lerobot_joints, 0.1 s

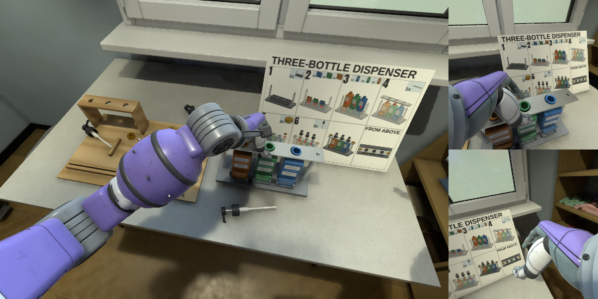R joints 27 21 52 122 44 -94 30, 408 -449 243, 45 45 -78, 71 -70 0, 31, tips 15 15 124, 15 78 125, 6 43 74, -10 40 66. L joints 53 17 -50 111 23 -70 63, 465 -93 152, -6 -52 -85, -99 13 0, 22, tips 14 -22 124, 15 -73 125, 6 -45 63, -10 -43 56. Torso joints 457. Base. Head 3 54. Camera 148 4 573, 58 3 -81, 5 -100 0
{"right_j1.pos": 26.5, "right_j2.pos": 20.9, "right_j3.pos": 52.2, "right_j4.pos": 122.2, "right_j5.pos": 44.4, "right_j6.pos": -94.3, "right_j7.pos": 30.0, "right_grip.pos": 32, "right_thumb_x.pos": 14.7, "right_thumb_y.pos": 15.0, "right_thumb_z.pos": 124.2, "right_index_x.pos": 15.2, "right_index_y.pos": 77.8, "right_index_z.pos": 125.3, "right_middle_x.pos": 6.3, "right_middle_y.pos": 43.5, "right_middle_z.pos": 74.0, "right_ring_x.pos": -10.0, "right_ring_y.pos": 40.3, "right_ring_z.pos": 65.8, "left_j1.pos": 52.9, "left_j2.pos": 16.6, "left_j3.pos": -49.6, "left_j4.pos": 111.4, "left_j5.pos": 22.7, "left_j6.pos": -69.8, "left_j7.pos": 62.9, "left_grip.pos": 23, "left_thumb_x.pos": 14.2, "left_thumb_y.pos": -21.6, "left_thumb_z.pos": 124.1, "left_index_x.pos": 14.7, "left_index_y.pos": -72.7, "left_index_z.pos": 124.9, "left_middle_x.pos": 6.5, "left_middle_y.pos": -44.9, "left_middle_z.pos": 62.9, "left_ring_x.pos": -9.8, "left_ring_y.pos": -43.1, "left_ring_z.pos": 56.0, "t1.pos": 456.6, "forward.pos": 0.0, "left.pos": 0.0, "turn_left.pos": 0.0, "pan.pos": 2.9, "tilt.pos": 54.3}

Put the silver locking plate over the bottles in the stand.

{"right_j1.pos": 26.5, "right_j2.pos": 20.9, "right_j3.pos": 52.2, "right_j4.pos": 122.2, "right_j5.pos": 44.4, "right_j6.pos": -94.3, "right_j7.pos": 30.0, "right_grip.pos": 32, "right_thumb_x.pos": 14.8, "right_thumb_y.pos": 15.0, "right_thumb_z.pos": 124.2, "right_index_x.pos": 15.2, "right_index_y.pos": 77.8, "right_index_z.pos": 125.2, "right_middle_x.pos": 6.3, "right_middle_y.pos": 43.4, "right_middle_z.pos": 73.6, "right_ring_x.pos": -10.0, "right_ring_y.pos": 40.3, "right_ring_z.pos": 65.9, "left_j1.pos": 52.6, "left_j2.pos": 16.7, "left_j3.pos": -49.7, "left_j4.pos": 111.1, "left_j5.pos": 22.5, "left_j6.pos": -69.3, "left_j7.pos": 62.8, "left_grip.pos": 7, "left_thumb_x.pos": 15.9, "left_thumb_y.pos": -41.5, "left_thumb_z.pos": 119.1, "left_index_x.pos": 17.3, "left_index_y.pos": -53.4, "left_index_z.pos": 120.0, "left_middle_x.pos": 6.5, "left_middle_y.pos": -44.9, "left_middle_z.pos": 62.8, "left_ring_x.pos": -9.8, "left_ring_y.pos": -42.7, "left_ring_z.pos": 56.0, "t1.pos": 456.6, "forward.pos": 0.1, "left.pos": 0.0, "turn_left.pos": 0.0, "pan.pos": 2.8, "tilt.pos": 54.2}
